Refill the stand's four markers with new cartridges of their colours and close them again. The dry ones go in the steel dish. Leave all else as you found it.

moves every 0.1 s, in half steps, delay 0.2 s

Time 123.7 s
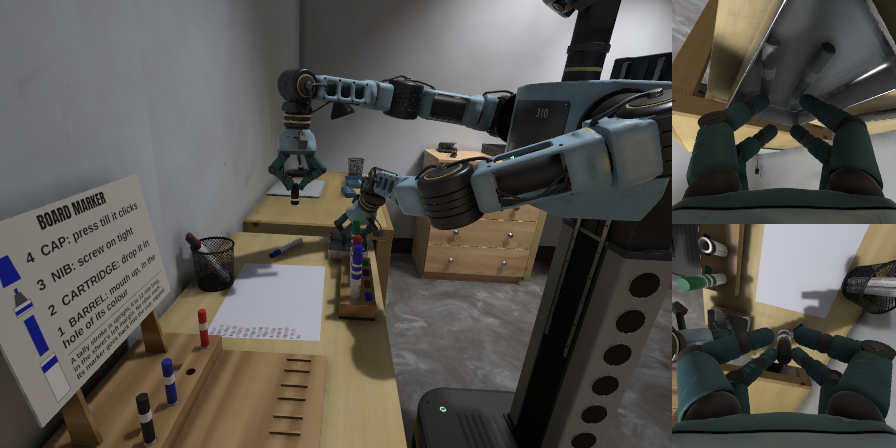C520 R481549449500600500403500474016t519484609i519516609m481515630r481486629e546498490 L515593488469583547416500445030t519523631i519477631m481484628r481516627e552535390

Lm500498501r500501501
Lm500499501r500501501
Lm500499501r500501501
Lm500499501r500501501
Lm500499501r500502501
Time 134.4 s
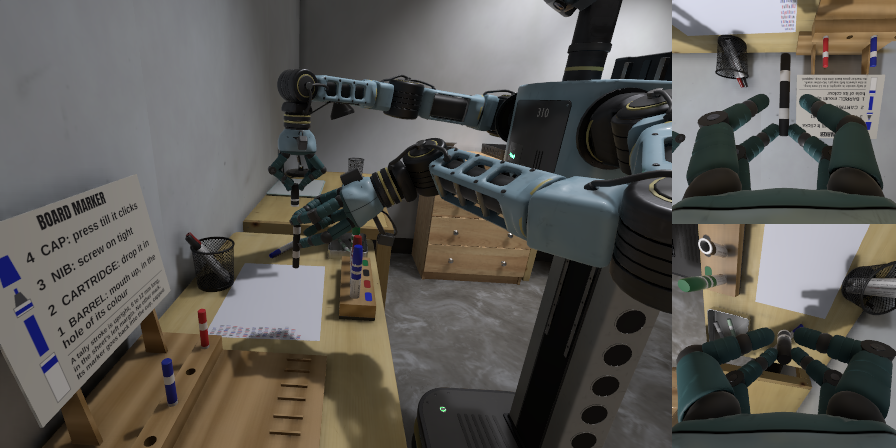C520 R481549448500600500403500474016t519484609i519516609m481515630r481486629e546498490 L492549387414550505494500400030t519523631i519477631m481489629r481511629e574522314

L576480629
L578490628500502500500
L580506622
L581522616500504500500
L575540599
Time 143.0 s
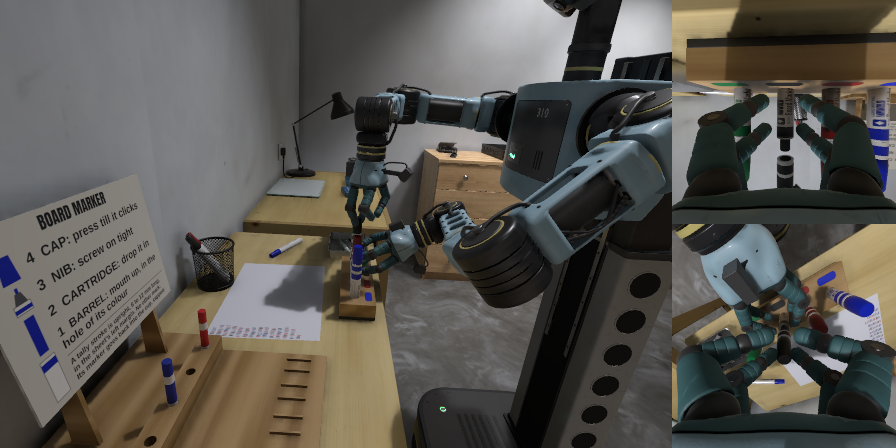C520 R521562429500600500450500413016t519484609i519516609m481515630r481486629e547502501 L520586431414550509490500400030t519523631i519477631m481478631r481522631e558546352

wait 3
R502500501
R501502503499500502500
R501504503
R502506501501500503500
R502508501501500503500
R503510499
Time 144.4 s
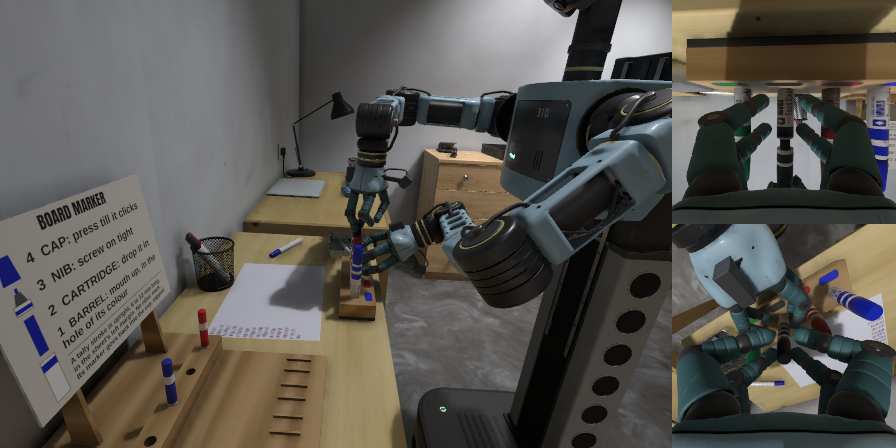C520 R521564429499600500450500413016t519484609i519516609m481515630r481486629e547503501 L520586431414550509490500400030t519523631i519477631m481478631r481522631e558546352

R503512499
R502508501
hold
hold
R502502501 Lm500508500r500492500
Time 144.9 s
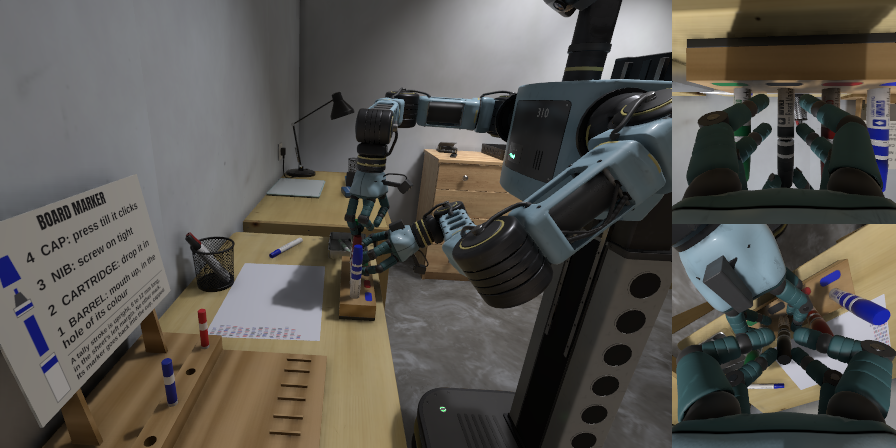C520 R521567429499600500450500413016t519484609i519516609m481515630r481486629e547504501 L520586431414550509490500400030t519523631i519477631m481478631r481522631e558546352

Lm500516495r500484495
Lm500516495r500484495
Lm500515494r500484494
Lm500515493
Lr500485494
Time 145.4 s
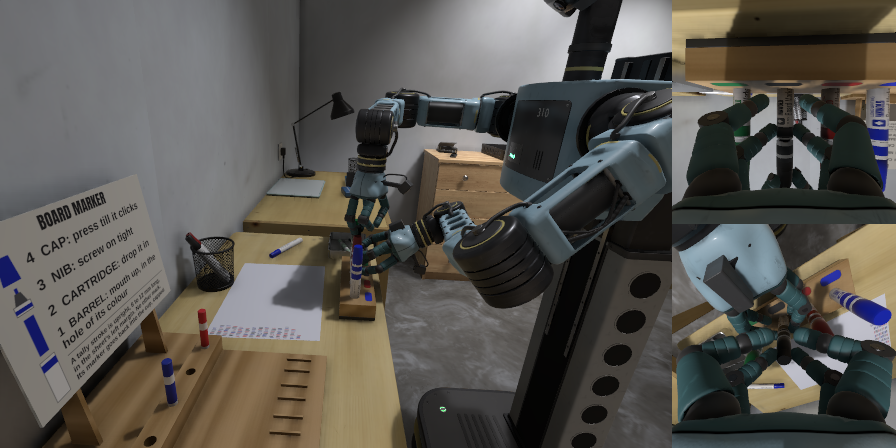C520 R521567429499600500450500413016t519484609i519516609m481514629r481486629e547504501 L520586431414550509490500400030t519523631i519477631m481486629r481517630e558546352

hold
hold
Lm500514494
Lr500484494
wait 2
R496502494500546500500
R492502488500592500500
R484502485500630500500
R481502488498642499500
R478502491498646499500
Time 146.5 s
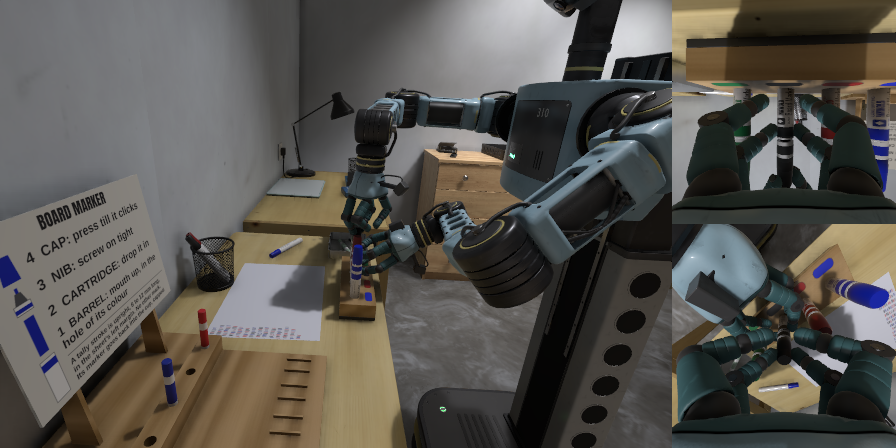C520 R520567428499600501428500431016t519484609i519516609m481514629r481486629e547504500 L520586431414550509490500400030t519523631i519477631m481487629r481517630e558546352

R477502497498648499500e497496481
R476502501500648500500
R478502506500648500500
R478502511500648500500
R483502517500648500500
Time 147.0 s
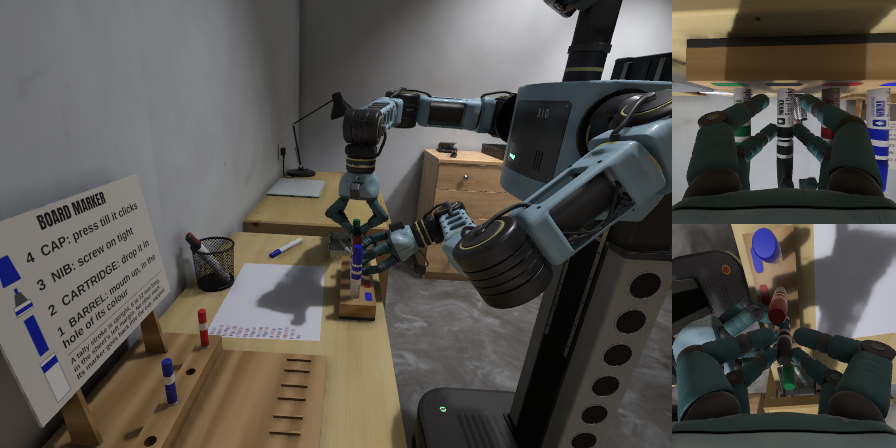C520 R515567427501600501403500525016t519484609i519516609m481514629r481486629e546504496 L520586431414550509490500400030t519523631i519477631m481486629r481517630e558546352

R486502520500648500500
R490502524500648500500
R494502526500648500500
R500502526500648500500
R505502526500648500500
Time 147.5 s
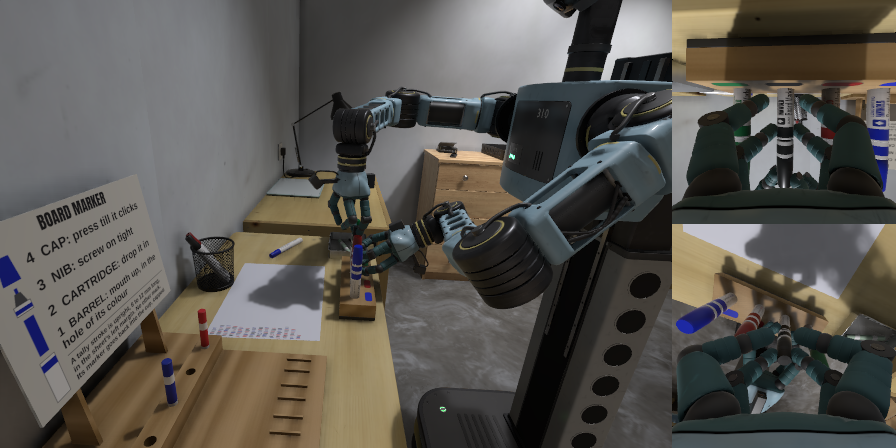C520 R512567430502600500472500596016t519484609i519516609m481515629r481486629e546504497 L520586431414550509490500400030t519523631i519477631m481486629r481517630e558546352

R510502523500648500500
R515502521500648500500
R519502518501646498500
R522502515501646498500
R524502510501648498500e505486515
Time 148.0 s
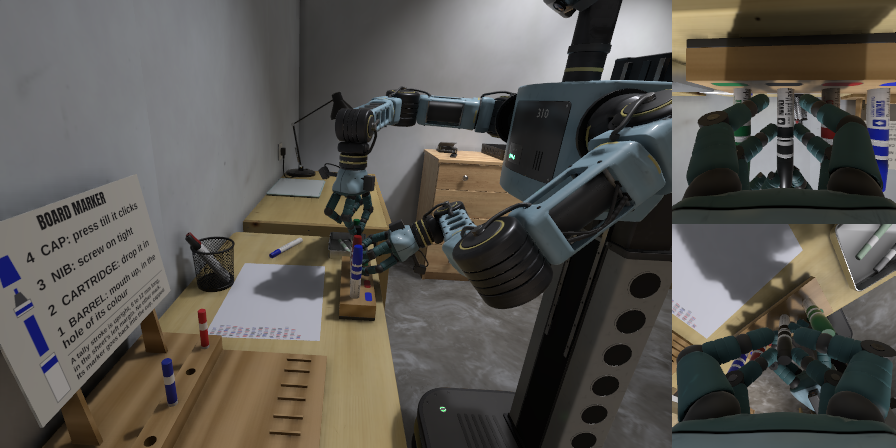C520 R514567435501600498576501565016t519484609i519516609m481515629r481486629e548503504 L520586431414550509490500400030t519523631i519477631m481487629r481517630e558546352

R526502506501648498500e504488512
R528502500501648498500e502486505
R526502495501648498500e500494500
R523502490501648498500e499494493
R521502485501648498500
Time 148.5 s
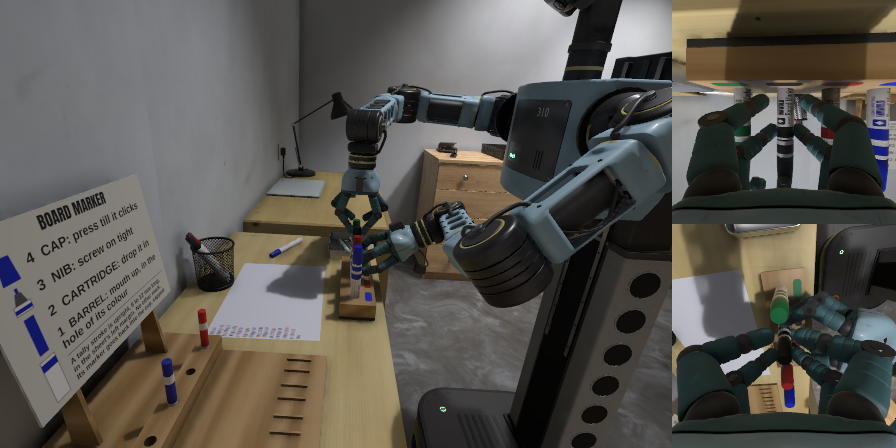C520 R518567436499600498595500469016t519484609i519516609m481515629r481486629e549501507 L520586431414550509490500400030t519523631i519477631m481487629r481517630e558546352

R519502480501648498500
R515502478501648498500
R511502477501640498500
R507500483499602497500
hold
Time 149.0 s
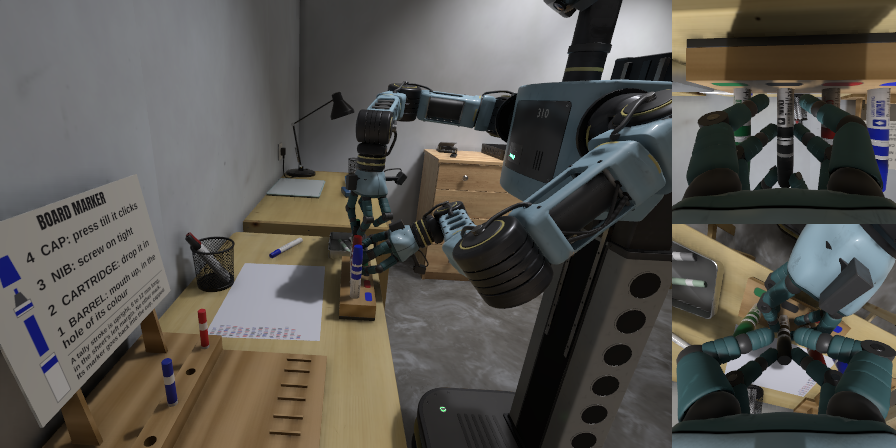C520 R521567433498600499532500405016t519484609i519516609m481515629r481486629e548500505 L520586431414550509490500400030t519523631i519477631m481487629r481517630e558546352

hold
R502502501500506500500
hold
hold
hold
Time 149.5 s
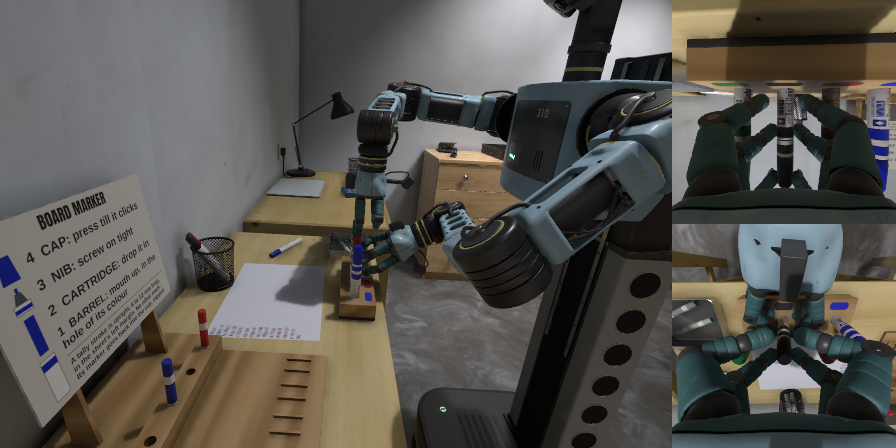C520 R522567432498600500498499400016t519484609i519516609m481515629r481486629e548499503 L520586431414550509490500400030t519523631i519477631m481487629r481517630e558546352

Rm500509499r500491499
Rm500508499r500493498
hold
Rm500507500r500492500
Rm500503502r500496503
Rm500500502r500499503
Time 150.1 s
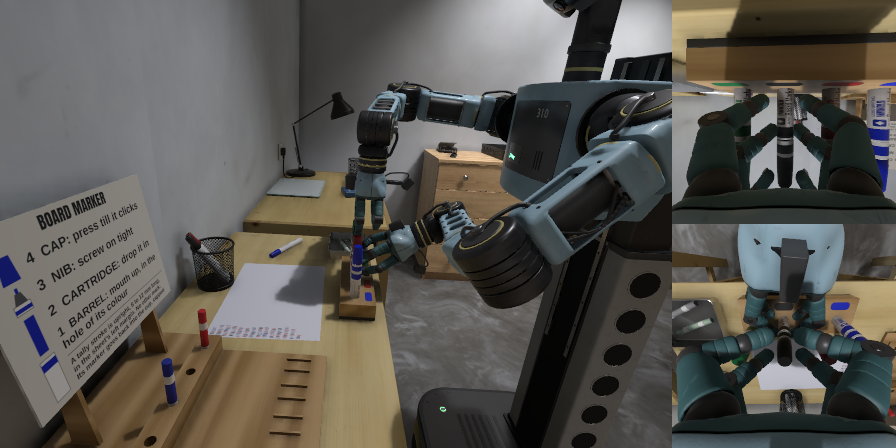C520 R522568432499600500498500400016t519484609i519516609m481522629r481480627e548500503 L520586431414550509490500400030t519523631i519477631m481487629r481517630e558546352

hold
Rr500501502
Rm500499501
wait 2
R500498506500454500500
R497496514500408500500
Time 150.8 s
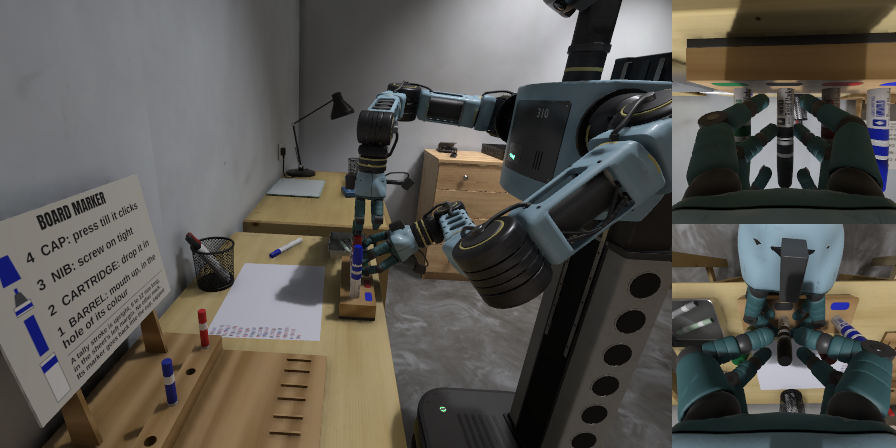C520 R522568432499600500497500400016t519484609i519516609m481523631r481477631e548500503 L520586431414550509490500400030t519523631i519477631m481487629r481517630e558546352

R494496519501370498500
R492494520503358499500
R487496516502356501500
R483496515502354501500
R481496510502354501500
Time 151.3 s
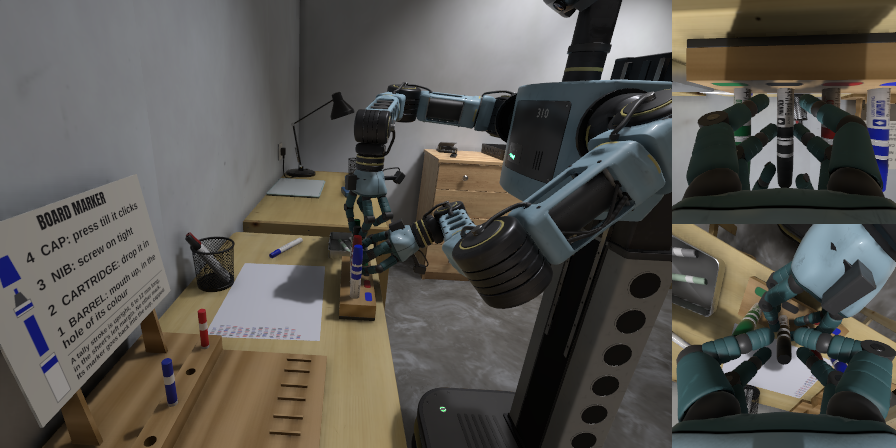C520 R521567434500600499554500416016t519484609i519516609m481522631r481477631e548500505 L520586431414550509490500400030t519523631i519477631m481487629r481517630e558546352

R480498507502354501500e499498493
R478498502500354500500
R480498496499354502500
R480498492499354502500
R483500489499354502500
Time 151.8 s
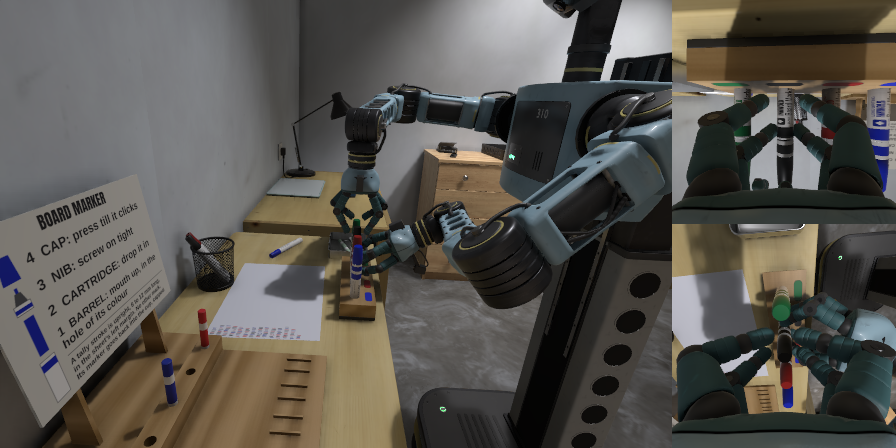C520 R517567436500600500600500502016t519484609i519516609m481522631r481477631e548501505 L520586431414550509490500400030t519523631i519477631m481487629r481517630e558547352

R484500485499354502500
R488498480499352502500
R492498477499352502500
R496498477499354502500
R503500477499354502500
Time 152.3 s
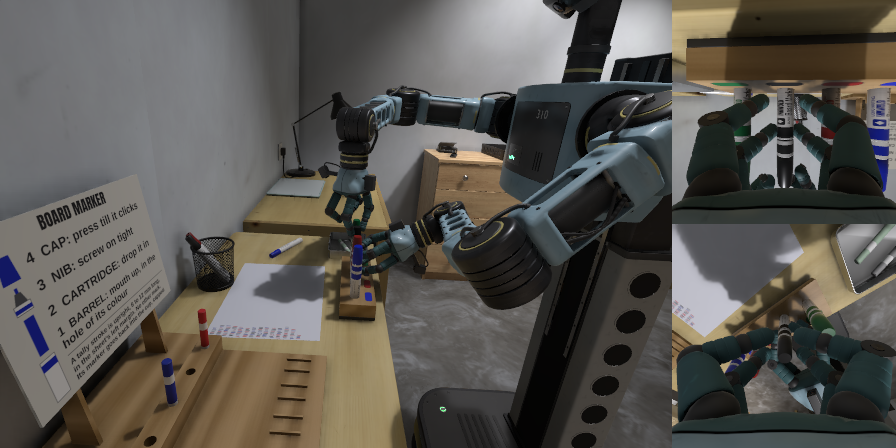C520 R512567433500600500540500592016t519484609i519516609m481522631r481477631e547503500 L520586431414550509490500400030t519523631i519477631m481487629r481517630e558547352

R507500477499354502500
R513500479499354502500
R516498481500354500500
R519498484500354500500e499494491
R522498487500354500500e500496496
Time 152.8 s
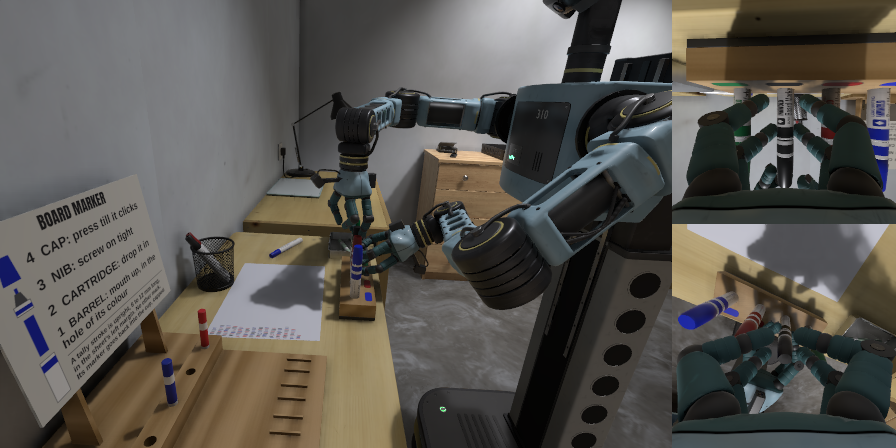C520 R513567429500600500441500581016t519484609i519516609m481522631r481477631e546504497 L520586431414550509490500400030t519523631i519477631m481487629r481517630e558547352

R525500493500354500500
R527500498500354500500
R525500503500354500500
R525498508500354500500
R523498513500354500500
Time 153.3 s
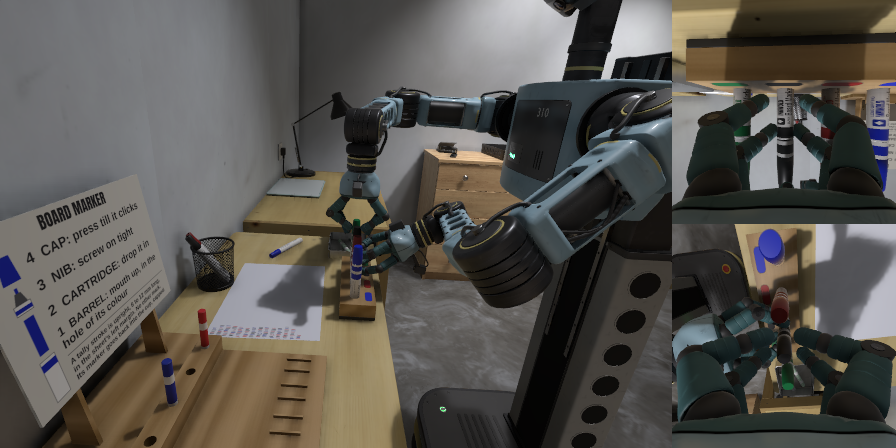C520 R517567427500600500400500501016t519484609i519516609m481522631r481477631e546504497 L520586431414550509490500400030t519523631i519477631m481487629r481517630e558546352

R520498514500362500500
R513500512500400500500
R508500507500444500500
R503500503
hold
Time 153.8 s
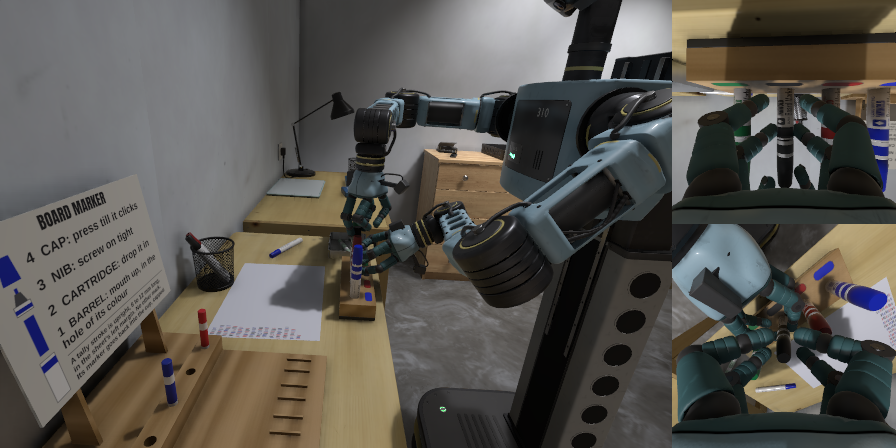C520 R521567429500600500443500418016t519484609i519516609m481522631r481477631e547504500 L520586431414550509490500400030t519523631i519477631m481487629r481517630e558546352

hold
hold
Rm500490499r500509500
Rm500484495r500516495
Rm500484495r500516495
Rm500485494r500516494
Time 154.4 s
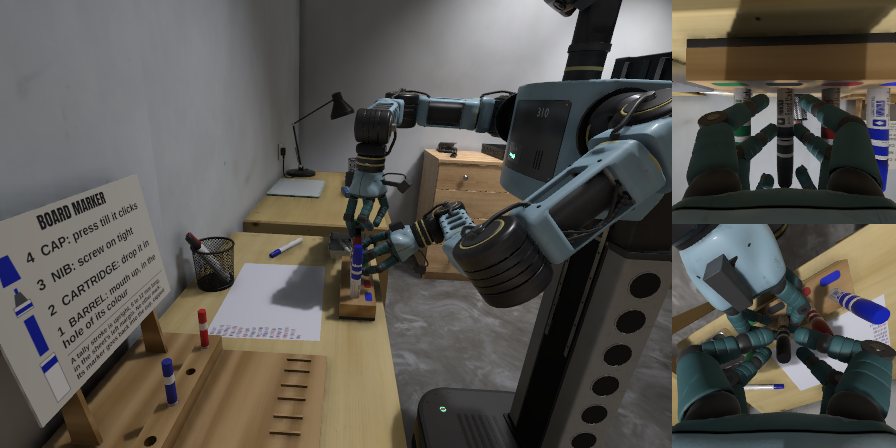C520 R521567429500600500450500413016t519484609i519516609m481521631r481478631e547505501 L520586431414550509490500400030t519523631i519477631m481487629r481517630e558546352

Rm500485493r500515493
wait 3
Rr500515494
hold
hold
R496498494500546500500
R491498490500592500500
R486498486500630500500
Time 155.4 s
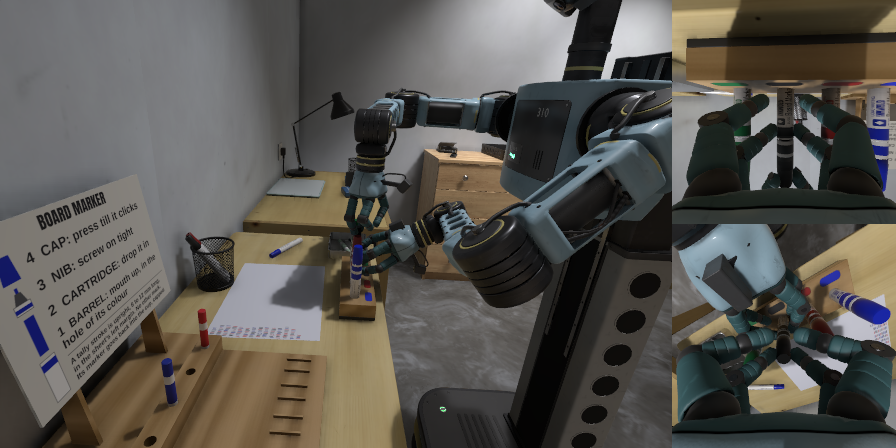C520 R521567429500600500450500414016t519484609i519516609m481514629r481485630e547505501 L520586431414550509490500400030t519523631i519477631m481487629r481517630e558546352

R481498488500642500500
R480498492499644502500
R479498498499646502500e498496488
R480498503501646503500e499494491
R480498507501646503500e499490491
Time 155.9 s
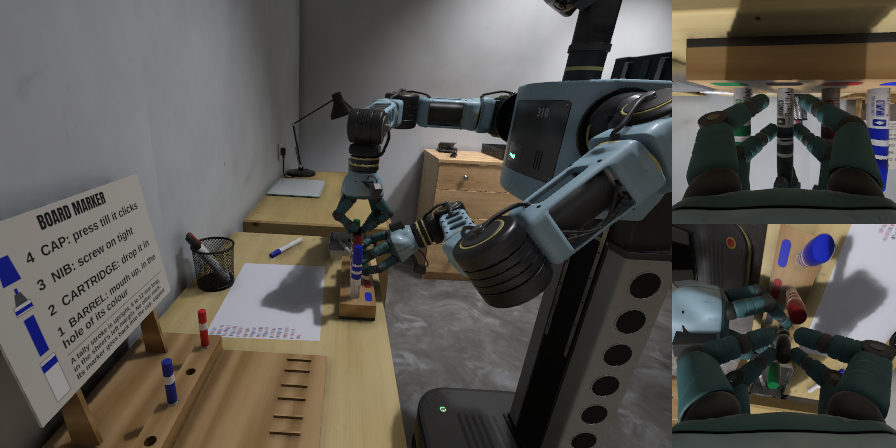C520 R517567427500600500401500485016t519484609i519516609m481514629r481485630e546505497 L520586431414550509490500400030t519523631i519477631m481487629r481517630e558546352

R480500512500646500500
R483498515499646502500
R486498518499646502500
R493498523501646503500
R497498523500646500500
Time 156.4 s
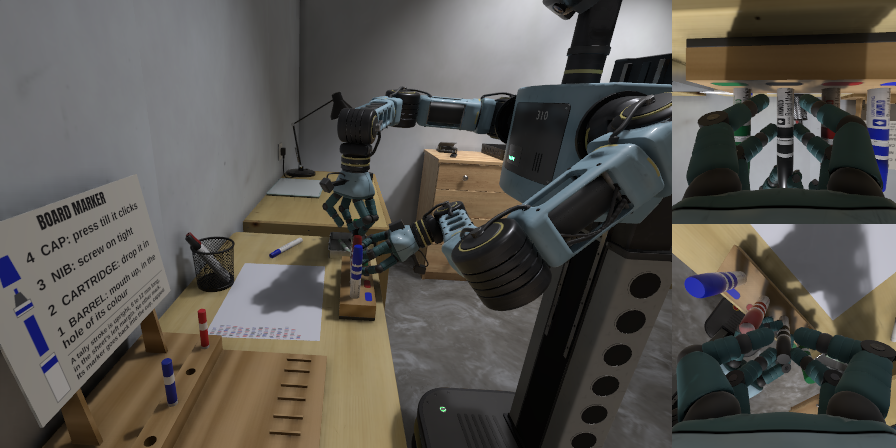C520 R513567429500600501436499577016t519484609i519516609m481514629r481485630e546504497 L520586431414550509490500401030t519523631i519477631m481487629r481517630e558547352

R501498524500646500500
R506498524500646500500
R511498522500646500500
R516498519500646500500
R519498516500646500500
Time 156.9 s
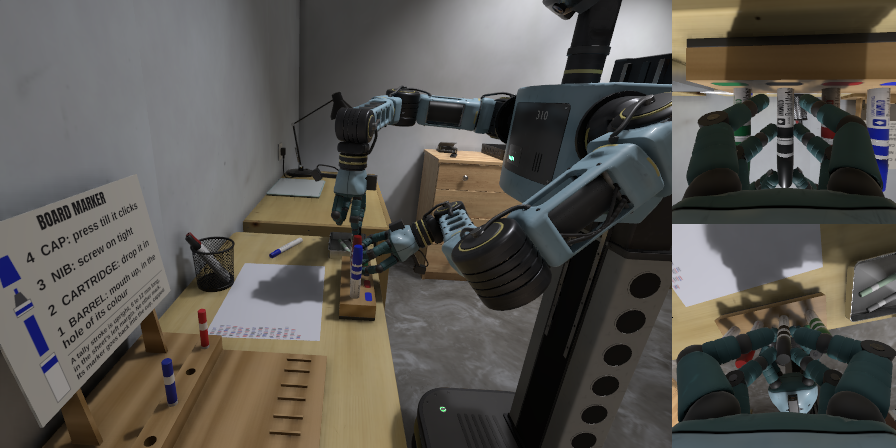C520 R512567433500600501534499594016t519484609i519516609m481514629r481485630e547503500 L520586431414550509490500400030t519523631i519477631m481487629r481517630e558547352

R521498513500646500500
R522498509501646498500
R525498503501646498500
R526498500501646498500
R526500495500646500500
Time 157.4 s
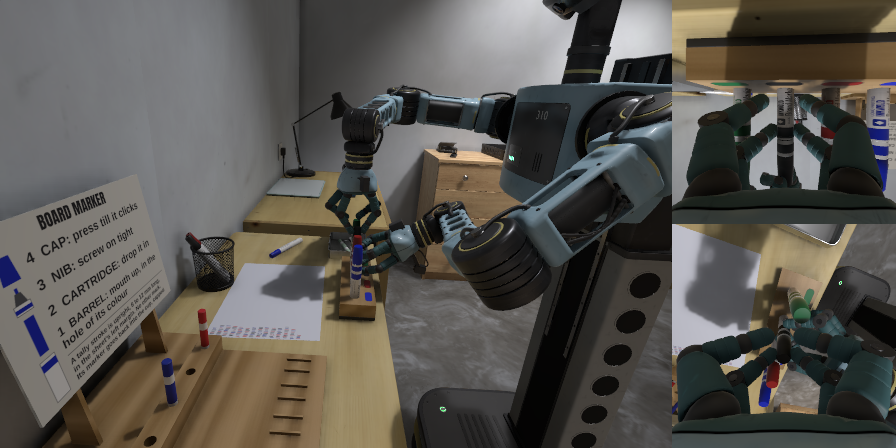C520 R516567436500600500600500509016t519484609i519516609m481514629r481485630e548502505 L520586431414550509490500400030t519523631i519477631m481487629r481517630e558547352

R523500490500646500500
R521500485500648500500e497490490
R518498481500648500500e497486486
R513498479500646500500
R508498480500638500500
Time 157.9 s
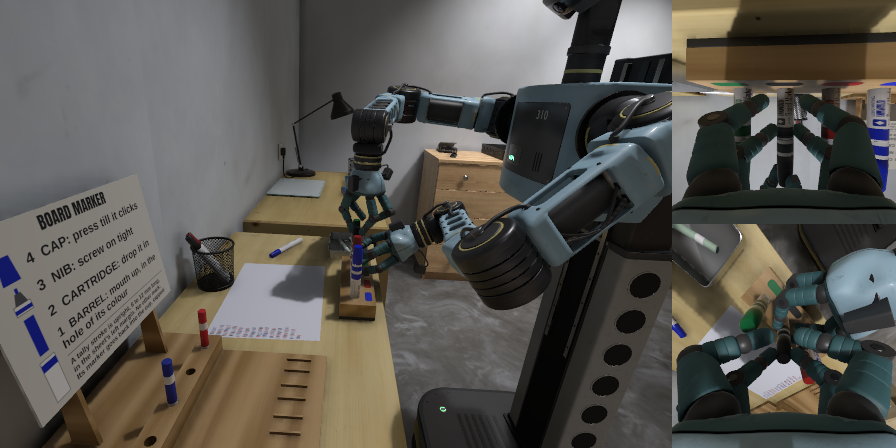C520 R521567434500600500559500419016t519484609i519516609m481514629r481485630e548500504 L520586431414550509490500400030t519523631i519477631m481487629r481517630e558546352

R504498484498600499500
R504498491498556499500
hold
hold
hold
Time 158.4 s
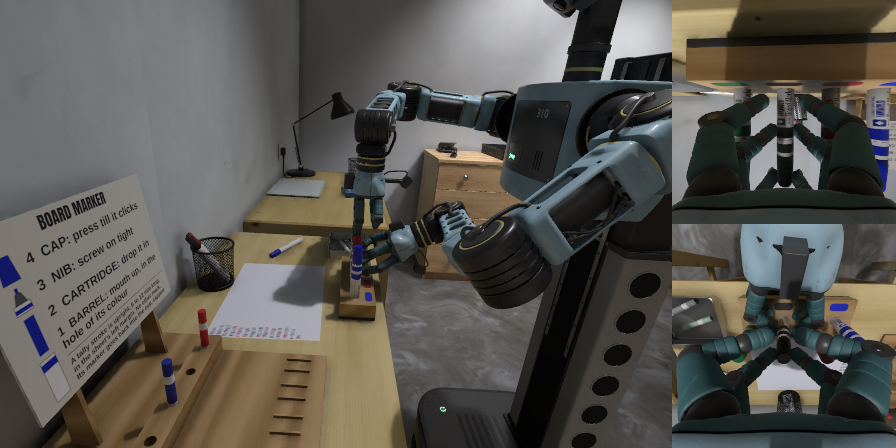C520 R522567431500600500499500400016t519484609i519516609m481514629r481485630e548499502 L520586431414550509490500400030t519523631i519477631m481487629r481517630e558546352

hold
Rm500509500r500491500
Rm500507498r500492499
Rr500493498
Rm500507500r500493500
Rm500504502r500498501
Rm500502503r500500502
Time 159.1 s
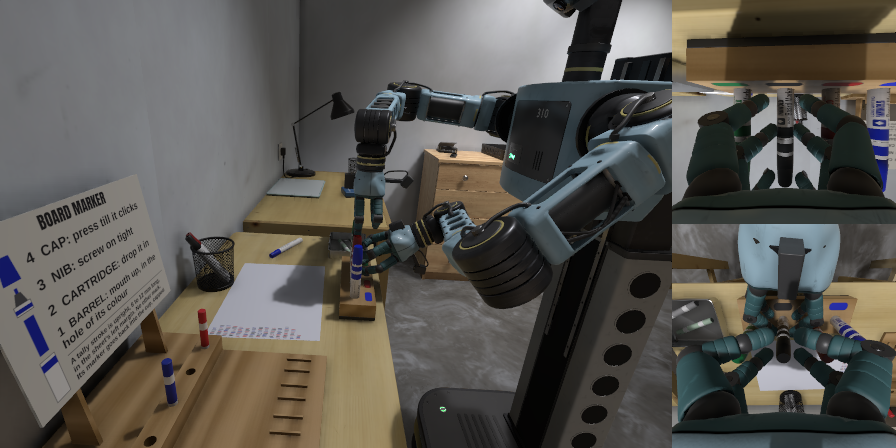C520 R522567431500600500498500400016t519484609i519516609m481520628r481479629e548499502 L520586431414550509490500400030t519523631i519477631m481487629r481517630e558546352

hold
Rr500501501
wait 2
R501500509500456500500
R499500514502410501500
R496500522502372501500
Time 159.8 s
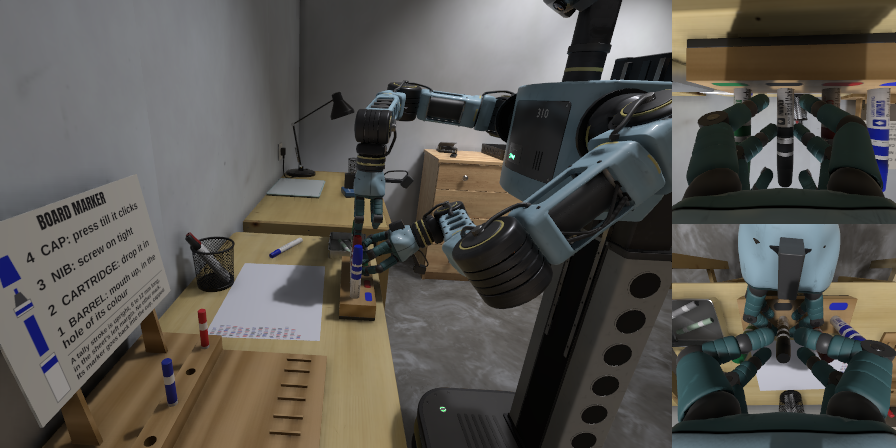C520 R522567431500600500498500400016t519484609i519516609m481523631r481477631e548499502 L520586431414550509490500400030t519523631i519477631m481487629r481517630e558546352

R492498520501360503500
R488498519500356500500
R485498516500356500500
R482500512500356500500
R480500507499356502500
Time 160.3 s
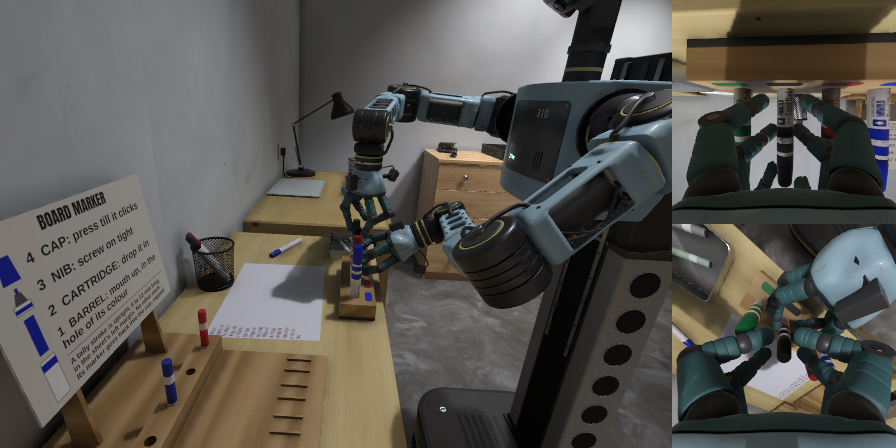C520 R520567435500600500576500435016t519484609i519516609m481523631r481477631e548501505 L520586431414550509490500400030t519523631i519477631m481487629r481517630e558546352

R480500503499356502500
R479498498499362502500
R486498497502400501500
hold
R500500500499480502500
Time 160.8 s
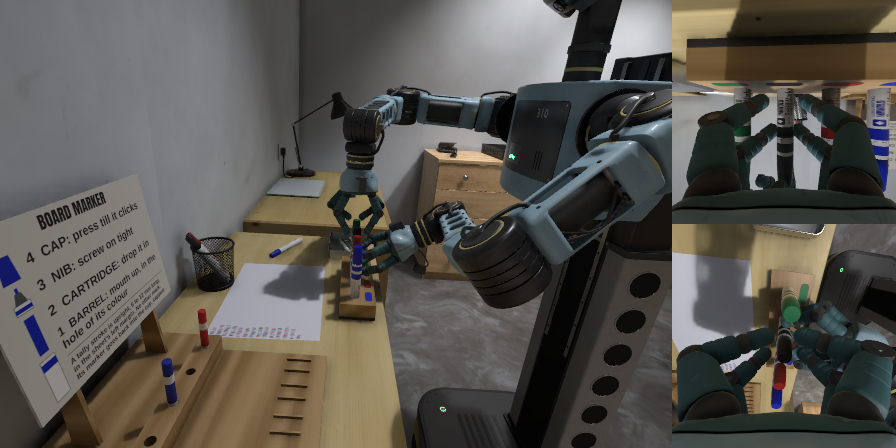C520 R515567436500600500596500529016t519484609i519516609m481523631r481477631e548503504 L520586431414550509490500400030t519523631i519477631m481487629r481517630e558546352

hold
hold
hold
Rm500492501r500508501
Rm500484495r500516495
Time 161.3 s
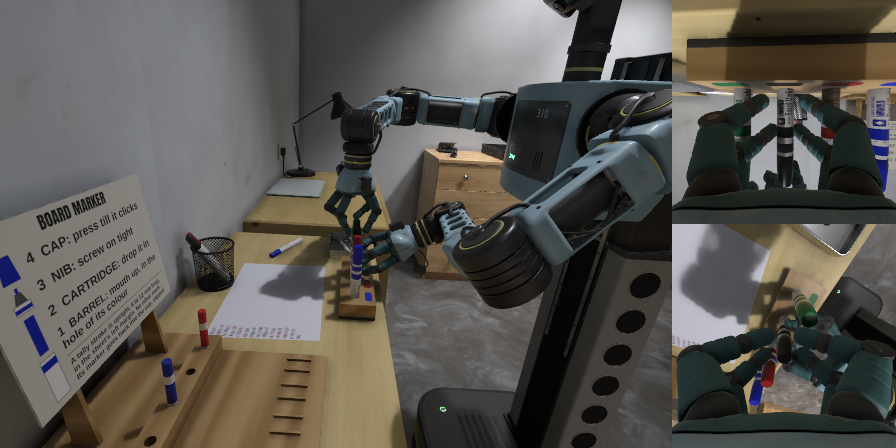C520 R515567436500600500590500543016t519484609i519516609m481523631r481477631e548503505 L520586431414550509490500400030t519523631i519477631m481487629r481517630e558546352

Rm500484495r500516495
Rm500484494r500516494
Rm500485493r500515493
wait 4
R508498501500544500500e500492500
R516498502500590500500e501488503
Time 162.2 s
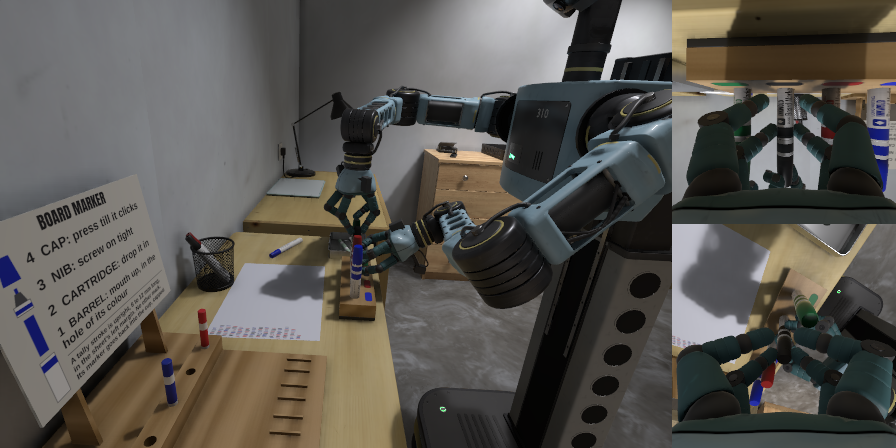C520 R515567436500600500590500543016t519484609i519516609m481514630r481486629e548503505 L520586431414550509490500400030t519523631i519477631m481487629r481517630e558546352

R523498503500626500500
R526498500500638500500
R526496495500640500500
R523498490500638500500
R519498490500614500500
